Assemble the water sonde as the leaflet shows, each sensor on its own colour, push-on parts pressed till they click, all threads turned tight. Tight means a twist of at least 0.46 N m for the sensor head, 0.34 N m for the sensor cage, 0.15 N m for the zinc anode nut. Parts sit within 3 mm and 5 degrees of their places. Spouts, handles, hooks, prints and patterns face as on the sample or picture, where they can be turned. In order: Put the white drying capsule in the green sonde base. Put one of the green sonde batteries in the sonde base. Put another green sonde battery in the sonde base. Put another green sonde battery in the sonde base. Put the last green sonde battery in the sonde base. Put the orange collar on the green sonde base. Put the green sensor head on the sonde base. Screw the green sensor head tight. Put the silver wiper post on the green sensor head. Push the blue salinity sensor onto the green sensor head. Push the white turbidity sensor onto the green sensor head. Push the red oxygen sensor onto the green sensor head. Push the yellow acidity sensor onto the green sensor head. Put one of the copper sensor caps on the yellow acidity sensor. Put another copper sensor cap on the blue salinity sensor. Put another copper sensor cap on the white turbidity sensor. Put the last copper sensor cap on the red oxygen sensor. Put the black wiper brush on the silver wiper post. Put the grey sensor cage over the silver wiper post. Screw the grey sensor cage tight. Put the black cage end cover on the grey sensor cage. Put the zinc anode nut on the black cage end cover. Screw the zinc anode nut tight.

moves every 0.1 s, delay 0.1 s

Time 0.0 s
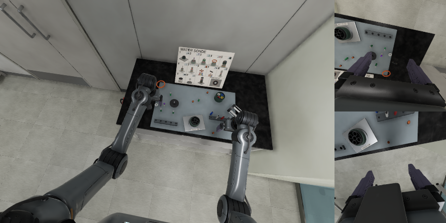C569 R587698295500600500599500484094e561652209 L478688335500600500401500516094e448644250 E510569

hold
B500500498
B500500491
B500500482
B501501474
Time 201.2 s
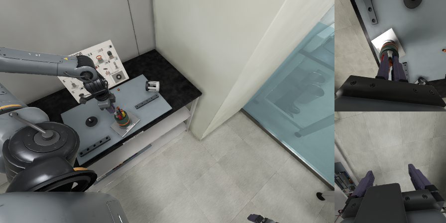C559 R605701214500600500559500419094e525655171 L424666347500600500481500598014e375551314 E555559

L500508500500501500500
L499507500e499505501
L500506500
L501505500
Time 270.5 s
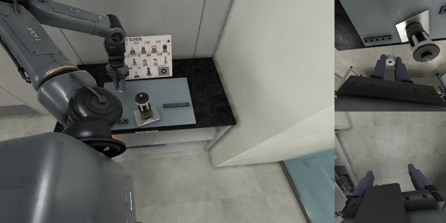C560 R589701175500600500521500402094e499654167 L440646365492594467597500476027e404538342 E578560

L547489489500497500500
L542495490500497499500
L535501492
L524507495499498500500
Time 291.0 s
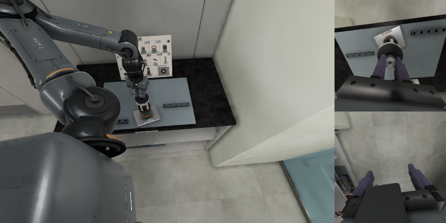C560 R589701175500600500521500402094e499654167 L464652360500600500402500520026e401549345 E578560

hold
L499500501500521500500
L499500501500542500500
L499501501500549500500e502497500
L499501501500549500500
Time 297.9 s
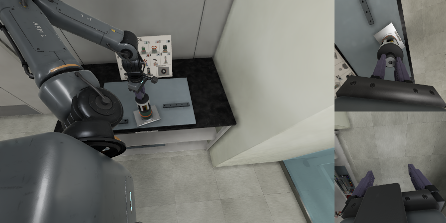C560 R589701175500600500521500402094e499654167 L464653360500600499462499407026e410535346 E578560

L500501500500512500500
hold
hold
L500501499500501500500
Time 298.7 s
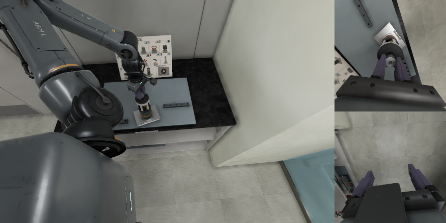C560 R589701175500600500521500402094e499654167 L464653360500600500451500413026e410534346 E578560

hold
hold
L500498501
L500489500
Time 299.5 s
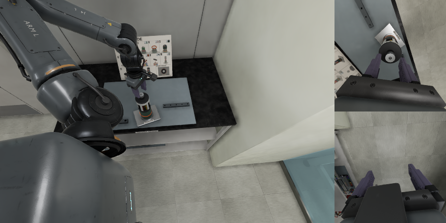C560 R589701175500600500521500402094e499654167 L466644360500600500451500413048e408531342 E578560

L536480496
L535487497
L529492498
L521495498
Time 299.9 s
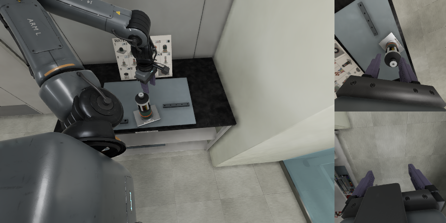C560 R589701175500600500521500402094e499654167 L481634359500600500451500413048e416533349 E578560

L516496498
L509498499
hold
hold
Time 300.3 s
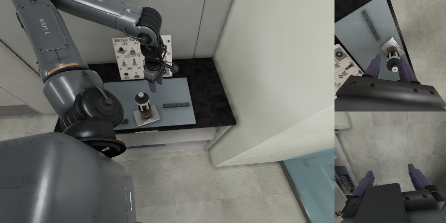C560 R589701175500600500521500402094e499654167 L487633358500600499452500413048e419534352 E578560

hold
hold
hold
hold
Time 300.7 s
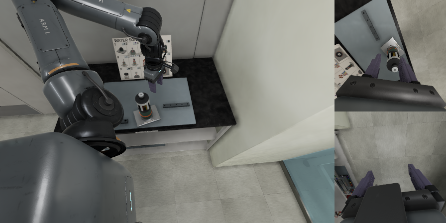C560 R589701175500600500521500402094e499654167 L487633358500600499452500413048e419534352 E578560

hold
hold
hold
hold
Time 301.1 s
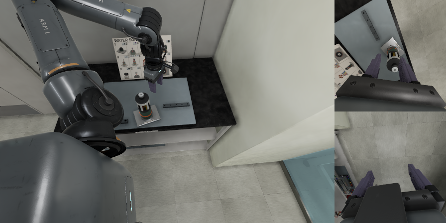C560 R589701175500600500521500402094e499654167 L487633358500600499452500413048e419534352 E578560

done
